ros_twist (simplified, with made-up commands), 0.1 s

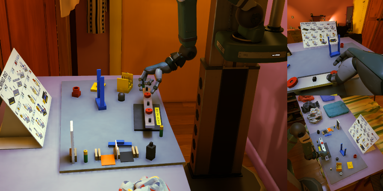R 174 -439 110, 58 -36 -73, -53 -85 0, 21, tips 15 22 124, 16 72 125, 6 43 74. Base. Camera 1711 -646 885, -88 11 -46, 11 99 4

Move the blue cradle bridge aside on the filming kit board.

twist: {linear: {x: 0.000, y: -0.001, z: 0.008}, angular: {x: 0.00, y: 0.00, z: 0.00}}
gripper: {position: 0.021}
thumb: {thumb_x: 0.000, thumb_y: 0.000, thumb_z: 0.000}
index: {index_x: 0.000, index_y: 0.000, index_z: 0.000}
middle: {middle_x: 0.000, middle_y: 0.000, middle_z: 0.000}
cmd_vel: {linear: {x: 0.000, y: 0.000}, angular: {z: 0.00}}
